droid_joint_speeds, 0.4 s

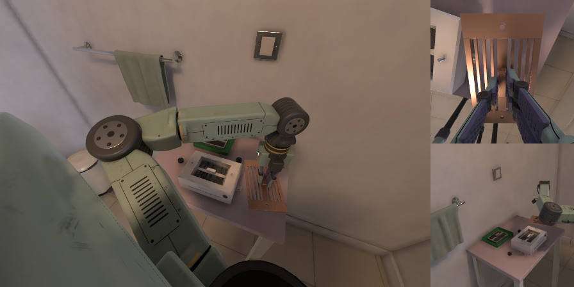R joints -85 104 76 129 70 92 -80, 562 107 112, 1 0 -100, 56 -83 0, 13. Torso joints 580. Base. Camera 221 51 555, 58 45 -68, 62 -79 0

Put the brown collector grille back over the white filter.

[-0.43, 0.21, -0.23, -0.21, -0.28, 0.10, -0.67, 0.93, 0.000, 0.000, 0.000, 0.000]
